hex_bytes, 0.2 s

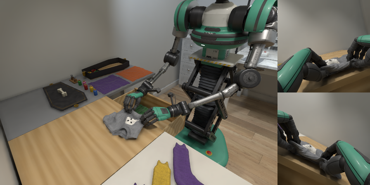R -70 546 736, -31 70 -64, -52 -69 -50, 0, tips 16 41 123, 21 56 126, 4 56 125, -13 52 122, -28 53 109. L 0 541 660, -81 58 3, 52 69 50, 3, tips 15 -36 125, 20 -55 127, 4 -55 126, -13 -50 122, -28 -51 109. Base. Camera 1330, -2 50 87, 100 5 0

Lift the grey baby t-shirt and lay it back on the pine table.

80380D7F6800800800CBF7F57498327FB89181880985E80F80D8307F280A8767FF8087F77F9800800800CAA7F38E282280A73381B7F977180880A79D7FF8047587FF800800800
